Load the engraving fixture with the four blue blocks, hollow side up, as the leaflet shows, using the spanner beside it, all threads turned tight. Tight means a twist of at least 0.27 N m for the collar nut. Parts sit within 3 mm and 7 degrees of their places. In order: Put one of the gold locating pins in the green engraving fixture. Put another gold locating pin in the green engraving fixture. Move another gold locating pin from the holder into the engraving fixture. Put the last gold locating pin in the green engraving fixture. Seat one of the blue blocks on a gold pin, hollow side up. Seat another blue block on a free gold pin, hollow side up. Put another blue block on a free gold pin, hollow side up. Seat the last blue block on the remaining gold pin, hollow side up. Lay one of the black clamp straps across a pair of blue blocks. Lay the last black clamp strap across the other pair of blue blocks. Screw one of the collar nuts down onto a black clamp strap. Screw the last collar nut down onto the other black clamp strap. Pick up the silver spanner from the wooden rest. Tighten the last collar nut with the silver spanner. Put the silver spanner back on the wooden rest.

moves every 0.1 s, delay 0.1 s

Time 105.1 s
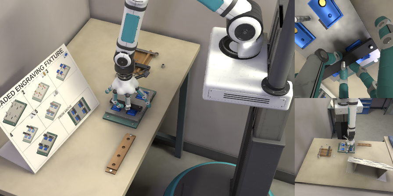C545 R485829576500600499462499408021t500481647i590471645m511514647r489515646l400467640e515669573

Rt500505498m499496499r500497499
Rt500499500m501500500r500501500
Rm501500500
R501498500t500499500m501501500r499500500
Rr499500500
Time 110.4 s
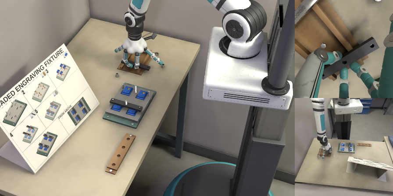C545 R493834646499600500460500408023t500481648i613464629m512516647r489516648l389464631e528680617

Rt500507496i499500501m497495497r504493496l500501500
Rt500511494i495501504m495492495r506490495l504501503
Rt500512493i493502506m494491494r506490494l507502506
Rt500512494l506502505
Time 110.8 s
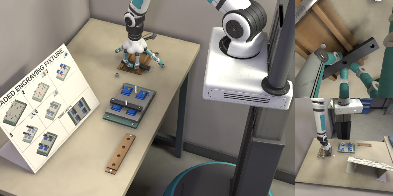C545 R493834646500600500460500408020t500482647i610464632m510515647r490515647l393465634e527680617

Ri494502505m495492495l504501503
Ri494502505m496492495l503501502
Ri494502505
hold
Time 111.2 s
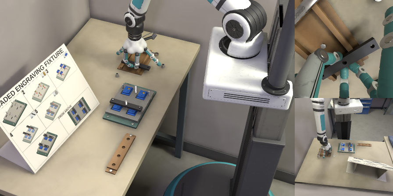C545 R493834646500600500460500408020t500482647i603466638m510515646r490515647l401468640e527680617

R501497500r504490495l499500499
R501494500
R501489496
R501483490m497492496
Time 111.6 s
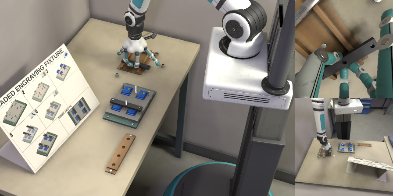C545 R493833647499600500460500408020t500481647i600467640m510515646r490515647l404469643e528679617

R501480477
R501481460500499500500
R501484447
R502484443500499500500
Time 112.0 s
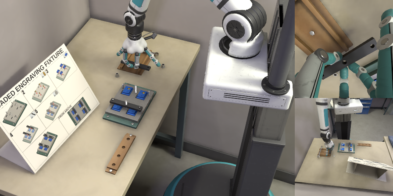C545 R493826637499600501461500408020t500481647i600467640m510515646r490515647l405469643e528671610

R502484443m498492496r503490495
R502484444
R502487449499499500500
R502493458
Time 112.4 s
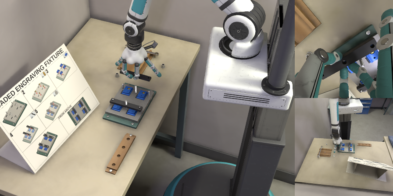C545 R493819609499600501461501408020t500481647i600467640m510514646r490514647l405469643e527662595

R501499473
R501505489
R501506498500500500500
R501503501
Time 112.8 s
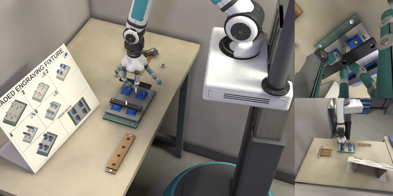C545 R493820599499600501462500407020t500481647i600467640m510514646r490514647l405469643e525661588

Rm499491496r503490495
hold
hold
hold
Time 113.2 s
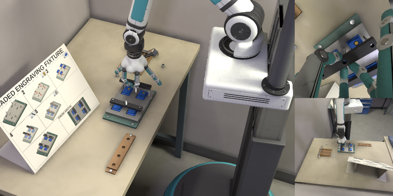C545 R493821600499600501462501407020t500481647i600467640m510514646r490514647l405469643e524661588

hold
R501499501t500513493r502489495
R501499502
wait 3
R501499499500499499500
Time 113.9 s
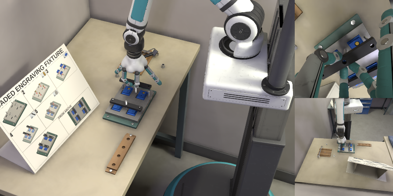C545 R493821600499600501462501407020t500481647i600467640m510514646r490514647l405469643e524662588

R502500499501498498500
R501501499501499498500
R501502499
R501504500500500499500
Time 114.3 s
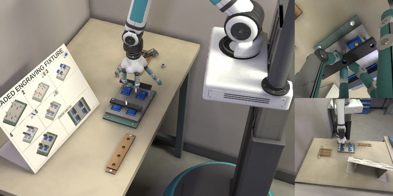C545 R493822600502600502464502407020t500481647i600467640m510514646r490514647l405469643e524662588

R501505500
R501504500m499492497r501489496
R501503500
R501504500
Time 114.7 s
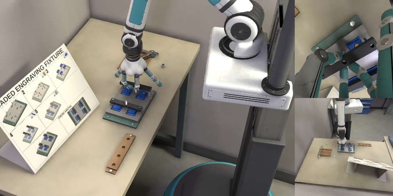C545 R494824600503600502464503407020t500481647i600467640m511514646r489514647l405469643e522664588

R501504500
R501504501
R501504501
R501504500
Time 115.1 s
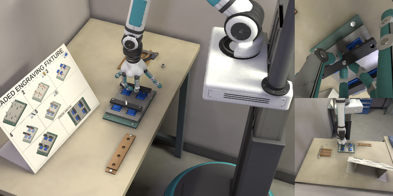C545 R494826600503600502464503407020t500481647i600467640m510514646r489514647l405469643e521666588

R501504500
R501504500
R501504500
R501502500
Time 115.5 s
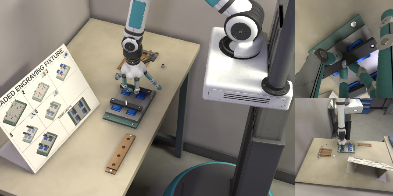C545 R494829600503600502464503407020t500481647i600467640m510514646r489514647l405469643e519668589

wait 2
Rt500511494m499494497r502492496
Rt500504498m500497499r500497499l498499499
Rt500499500m501500500r499500500l499500500
Rm501501500r499501500
R501498500
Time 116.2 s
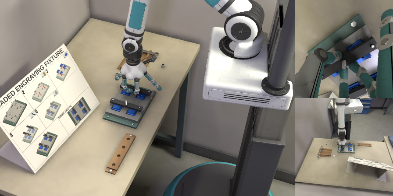C545 R494829599502600502464503407022t500479648i600467640m511515647r489515647l405469643e519669589

Rt500500499m501501500r499501500
R501497501t500498500i502499498m502502500r498503500l496498497
R501496501t500494499i505498496m504505500r496506499l493497495
R501494500i507498494m504505500l492497494
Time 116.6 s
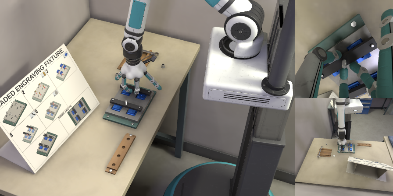C545 R493828600503600502464503407026t500478647i600467640m512517647r488517647l406469644e519668589

R501491500t500497499i509497492l487496490
R502485500i508498493m501502500l489497492
R502480500i507498494l485495487
R501482501l488496490
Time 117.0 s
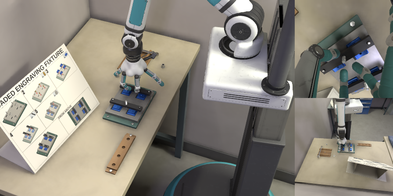C545 R494824599502600502464503407036t500474646i609464632m515521647r485521646l398467638e521665588

R501488501
Rl494498494
R500498500l497499497
hold
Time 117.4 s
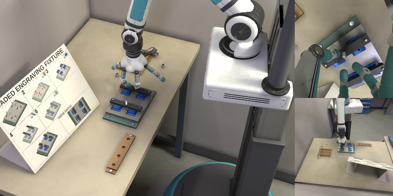C545 R494819600503600502464503407036t500474646i612464629m515521646r485521647l389464631e525661587

Rl497499497
hold
Rt500491504i497501503m506507503r495507503l501500501
Rt500471506i488504509m518524506r483524506l510503508
Rt500449503i479507514m530541503r470541503l520506513
Rt500450498i477508514m531544497r468543497l523508514
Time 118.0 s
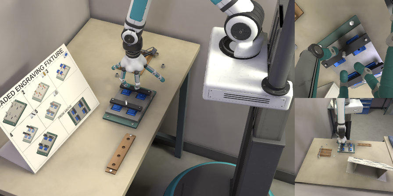C545 R494819599503600502464503407055t500463650i609465632m521528650r479529650l391464633e525661587

Rt500464494m523531494r477531494l517506509
Rm512516495
Ri496501502
hold
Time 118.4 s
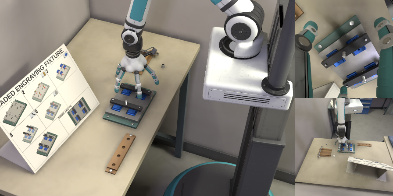C545 R494819599503600502464503407158t500412647i587472646m552571648r448571648l413472646e525661587

Rt500499500
Rt500505500i498501500m499499500r501499500l502501500
R501494501t500510500i495502500m497496500r503496500l505502500
R501488501t500512500i492502500m495494500r505494500l508502500
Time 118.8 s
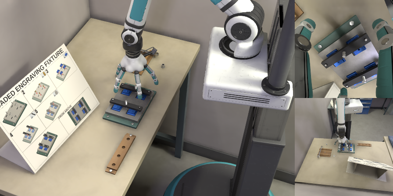C545 R494819599503600502464503407158t500411647i585472647m553572647r447572647l415472647e525661587

R500483502500499500500t500509500i491503500m494492500r506492500l510503500
R499481504500498500500t500507500i490503500m494492500r506492500l510503500
R495489510500495500500t500505500i490503500m494492500r506491500l510503500
R491499516500493500500t500504500i489503500m494492500r506492500l510503500
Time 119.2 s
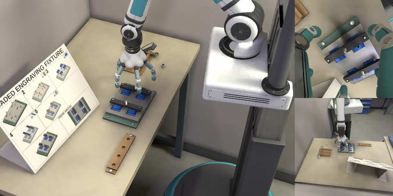C545 R493814600502600502465503407141t500423647i576475647m547564647r453564647l424475647e529656586

R488507521499492501500t500504500i489503500m494492500r506492500l511503500
R489510522499491501500t500505500i489504500m494492500r506492500l511504500
R489510521500491500500t500507500i490504500m494492500r506491500l511504500
R488509521500491500500t500508500i489504500m494492500r506491500l511504500
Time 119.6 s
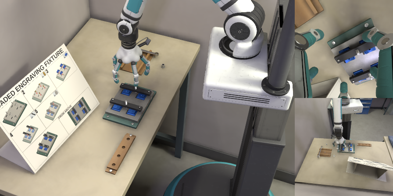C545 R488815608502600501476501403119t500430647i562480647m539554647r461554647l438480647e527660591

R488509521500491501500t500508500i489504500m494492500r507491500l511504500
R489510521499491501500t500508500i489503500m494491500r507491500l511503500
R488510521499491501500t500508500i489503500m493491500r507491500l511503500
R488510521500491501500t500508500i489504500m493490500r507491500l511504500
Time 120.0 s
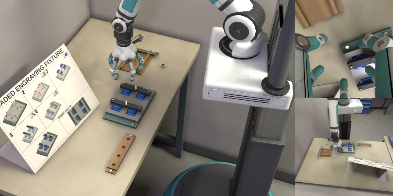C545 R483819616501600501488501401099t500439647i551484647m533545647r468544647l449484647e524666596

R488509521500491501500t500509500i488504500m493490500r507490500l512504500
R488509521500492501500t500510500i488504500m493490500r507490500l512504500
R488510520500492501500t500511500i488504500m493490500r507490500l512504500
R490510518500492500500t500511499i489504499m493490499r507490499l512504499
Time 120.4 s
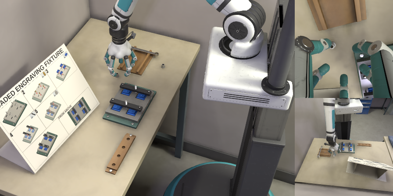C545 R477824627500600500503500400070t500451647i536488647m524533647r477532647l464488647e522673602

R493510514500494500500t500511499i494502499m493490499r507490499l506502499
R495511509500496501500t500511500i494502500m496495500r504495500l505502500
R498509503t500512500m497496500r503496500l503501500
R500507500t500511500
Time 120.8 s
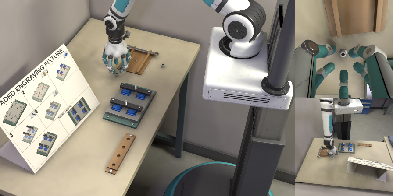C545 R473829633500600499513499401044t500464646i526492646m516522647r484522647l474492646e520680606

Rt500506497i489503495m492490495r507490495l511503495
Rt500501500i499500500m499499500r500499500l501500500
R501499500t500502501
Rt500506498i494502497m496495497r504495497l505502497
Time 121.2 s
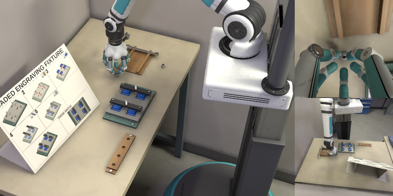C545 R473831633500600500513500401028t500474645i519494645m512516645r488516645l481494644e519681606

R501500500t500500501i502499501m501502501r499502501l498499501
R502502500t500501500i501500500m501500500r500501500l499500500
R502505500t500498501i506498502m503504502r497505502l495498502
R502509500i503499501r498503501l497499501
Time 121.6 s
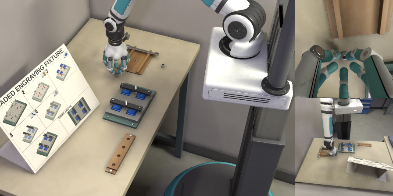C545 R473832633500600500513500401028t500476646i520493646m512517646r488517645l479493645e519682606

R501511500
R501511500
R501509500m501501500
hold
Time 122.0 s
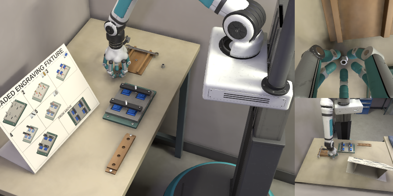C545 R473836633500600499513500401032t500475646i523493646m514519646r486519646l477492646e517685607

hold
hold
R501500499
Ri499500500m499499500r501499500l500500501
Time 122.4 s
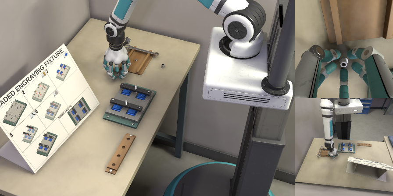C545 R473838633500600500513500401033t500475646i523493646m515520646r486520646l477492646e517686607

Rt500504500i495502500m497496500r503496500l504501500
Rt500507500i492503500m495493500r505493500l507502500
Rt500510501m494492500r506492500l510503500
Rt500504501i495502500m497496500r503496500l505502500
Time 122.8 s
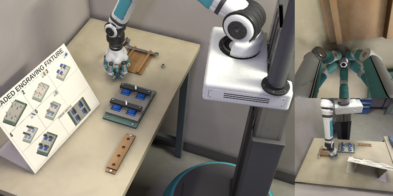C545 R473838633500600500513500401023t500480646i518494647m511516647r489515647l481494647e517686607

Rt500504500i496501500m497496500r502496500l505502500
Rt500503498i496501498m498497498r502497498l504501498
Rt500506497i492502496m495493496r505493496l508503496
Rt500501500i499500500m499499500r501499500l501500500
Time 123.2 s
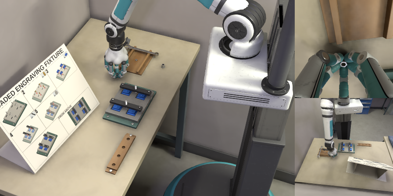C545 R473838633500600500513500401012t500486646i513496646m508511646r492511646l486496646e517686607

Rt500503499i495501498m497496498r503496498l504501498
Rt500506497i491503495m495493495r505493495l509503495
Rt500508495i488504493m493490493r507490493l512504493
Rt500507496m494491494r506491494l510503494
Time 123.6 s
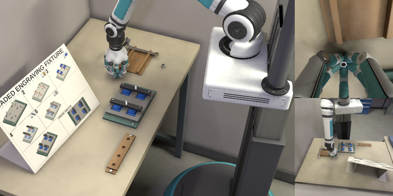C545 R473838633500600500513500401010t500486646i513496646m507510646r492510646l487496646e517686607

R501498500t500507496
R501492500
R501484500
R500473500
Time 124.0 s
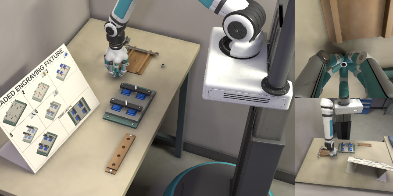C545 R473836633500600500513500401009t500487646i512496646m507510646r493510646l488496645e517686607

R501465498
R505468485500496500500
R508477469500493500500
R511486453500490499500
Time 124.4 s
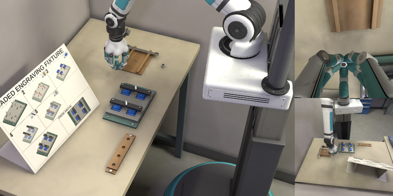C545 R474823629499600500517500401009t500487646i512496646m507510646r493510646l488496645e521675603

R513492444500487499500
R514495439500486500500
R515495439500486500500
R515495440499487500500
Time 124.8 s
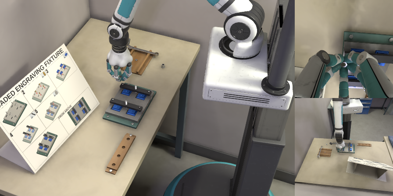C545 R479820604500600500535500406009t500487646i512496646m507510646r493510646l488496645e521666591

R515496442499487500500
R513497448499488500500
R511499458499490500500
R506502477
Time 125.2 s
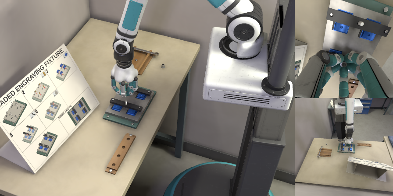C545 R484819583500600500550500413009t500487646i512496646m507510646r493510646l488496645e521661576

R502504493499498500500
R501503500
hold
R501499501
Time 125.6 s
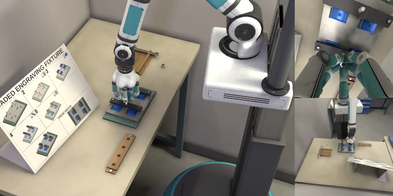C545 R486820576500600500555500416009t500487646i512496646m507510646r493510646l488496645e521662573

hold
hold
R500501502500499500500
R500503502500498500500
R501504501
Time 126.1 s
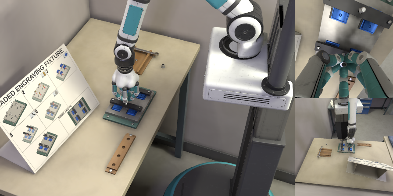C545 R485821577500600500555500417009t500487646i512496646m507510646r493510646l488496645e520662573

R501504501
R501504501i488504493m495491495r506492495l509503495
R501504501
R501504500
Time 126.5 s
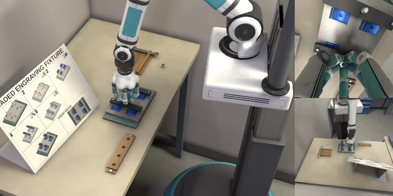C545 R485823577500600500556499417009t500487646i512496646m507510646r493510646l488496645e519664573

R501504500
R501504501
R502503501
hold
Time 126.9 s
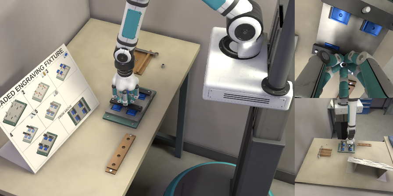C545 R485825577500600500556499417009t500487646i512496646m507510646r493510646l488496646e518665573

R501500501
hold
hold
R501500501500522500500
R501500501500544500500
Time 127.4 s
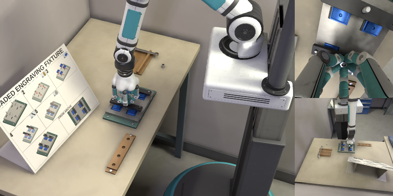C545 R485825577500600500556500417009t500487646i512496646m507510646r493510646l488496645e517666573

R501500500500553500500
R501500500500554501500m494491494l509500495
R501500501500553501500
R501500501500552500500
